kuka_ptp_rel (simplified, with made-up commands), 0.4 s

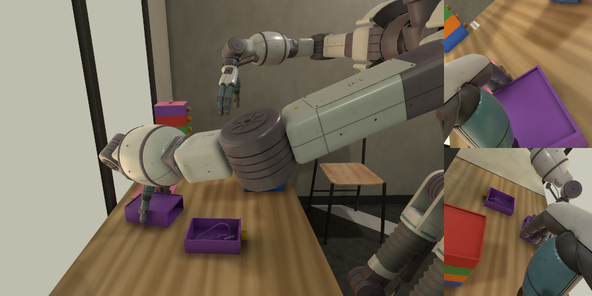R joints 108 87 -88 112 119 -66 -53, 540 -420 300, -2 0 -100, 32 95 -1, 119, tips 21 -19 149, 30 135 151, 6 135 152. L joints 87 10 -80 51 105 -67 -75, 796 -98 38, 0 0 -100, 25 97 0, 119, tips 22 19 149, 30 -135 150, 6 -128 154. Torso joints 500. Base. Camera 540 757 509, 3 -95 -31, -100 -3 -3

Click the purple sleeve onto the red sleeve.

L: PTP_REL {A1 0.04, A2 0.07, A3 0.04, A4 0.12, A5 -0.01, A6 -0.06, A7 0.08}
L: SET_middle({middle_x 0.1, middle_y 6.1, middle_z 0.1})
